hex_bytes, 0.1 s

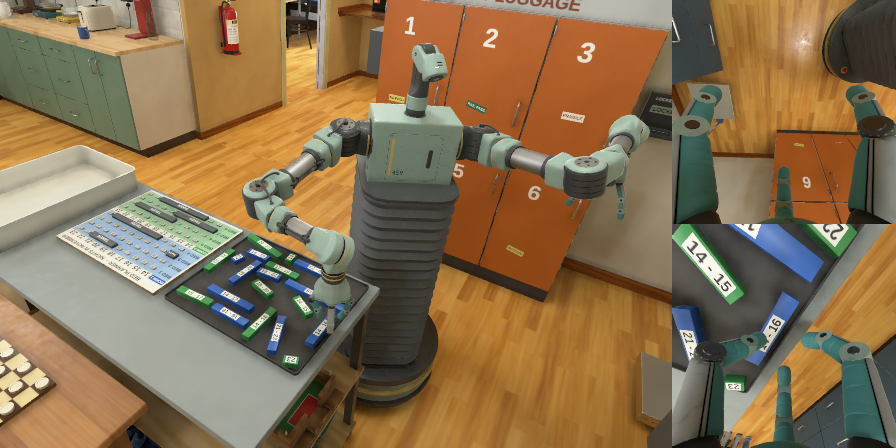R 32 841 783, 0 100 1, 86 0 -51, 46, tips 0 -31 147, 27 16 146, -27 16 146. L 856 648 1135, 0 100 0, -100 0 -2, 142, tips 0 82 147, 71 -41 147, -71 -41 147. Base. Camera 904, 3 56 83, 100 -6 0

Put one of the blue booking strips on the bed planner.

7ED7EE8288067FA808AC0800800800800800800800800800800800800800800800000800800800800800800800800800800800800
